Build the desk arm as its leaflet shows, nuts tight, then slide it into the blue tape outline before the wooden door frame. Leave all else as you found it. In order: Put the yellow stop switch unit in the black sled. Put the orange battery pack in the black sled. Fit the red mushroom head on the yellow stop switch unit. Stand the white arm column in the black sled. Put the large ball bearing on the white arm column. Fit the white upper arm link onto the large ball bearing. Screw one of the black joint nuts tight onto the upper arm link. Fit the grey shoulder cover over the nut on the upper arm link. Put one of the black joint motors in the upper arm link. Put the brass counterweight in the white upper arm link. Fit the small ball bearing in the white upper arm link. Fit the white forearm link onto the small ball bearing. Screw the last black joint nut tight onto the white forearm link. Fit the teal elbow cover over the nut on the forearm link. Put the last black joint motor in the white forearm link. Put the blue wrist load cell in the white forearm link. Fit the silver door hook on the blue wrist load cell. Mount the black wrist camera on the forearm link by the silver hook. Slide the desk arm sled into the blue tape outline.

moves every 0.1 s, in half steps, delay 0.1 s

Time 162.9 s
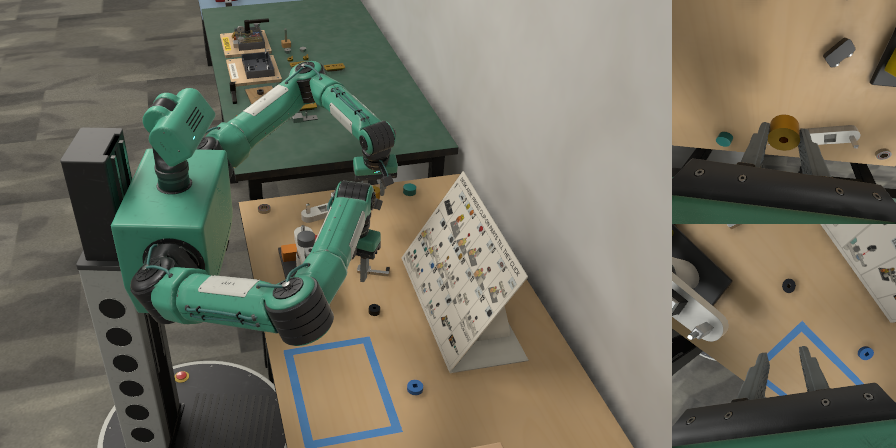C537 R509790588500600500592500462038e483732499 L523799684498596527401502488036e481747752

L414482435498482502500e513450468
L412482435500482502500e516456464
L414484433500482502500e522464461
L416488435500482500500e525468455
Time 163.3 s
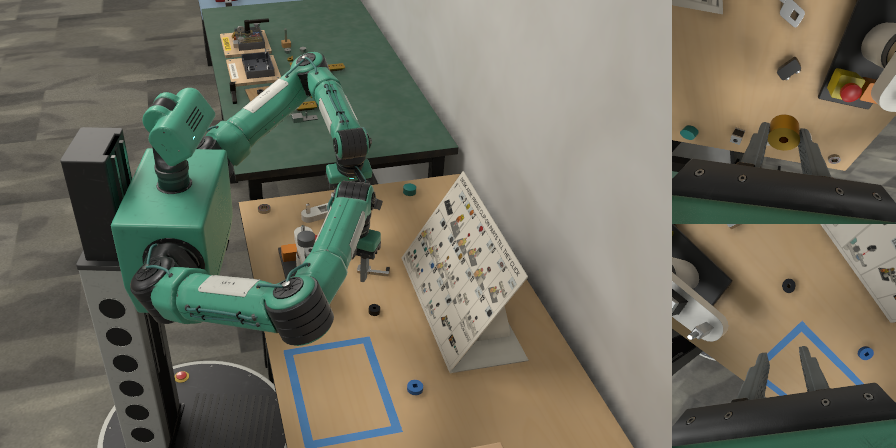C537 R509790588500600500592500462038e483732499 L505795670494596526403501475036e483737746

L414490435500482500500e527468451
L416492437498482502500e524468449
L429496446498484502500
L445498458500488502500
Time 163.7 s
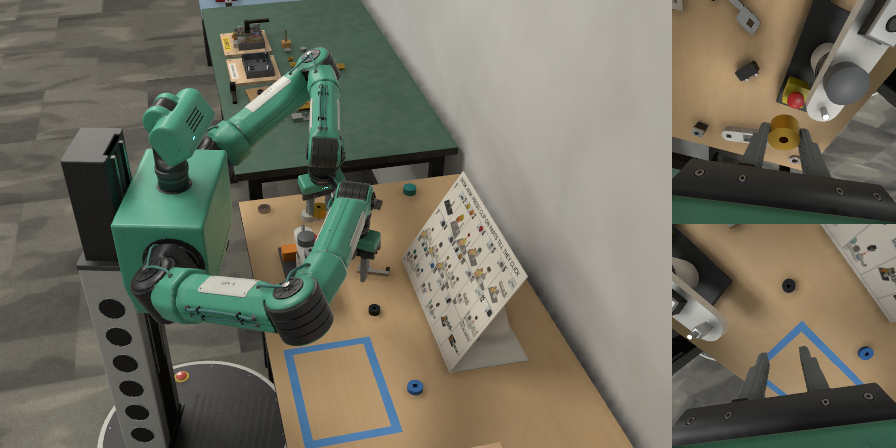C537 R509790588500600500592500462038e483732499 L485794655490596525408501460036e489728733

L461498472500492502500
L474498481498494500500
L485498490
hold
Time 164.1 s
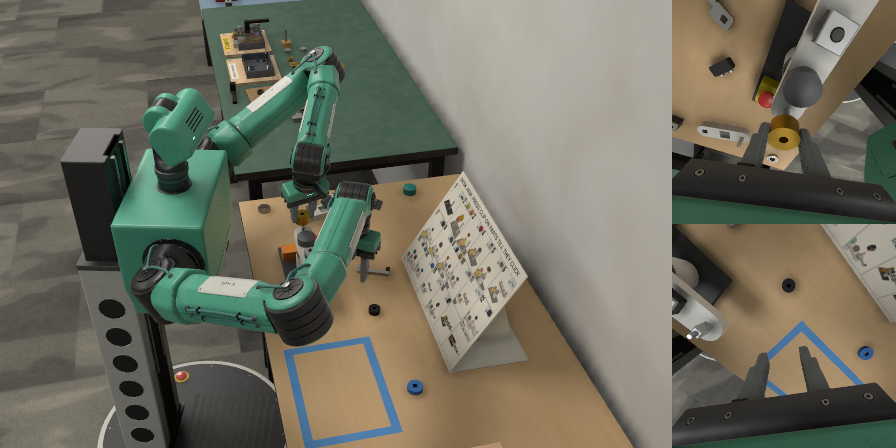C537 R509790588500600500592500462038e483732499 L477794650489596525411501455036e491726728

hold
hold
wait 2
L500500500
hold
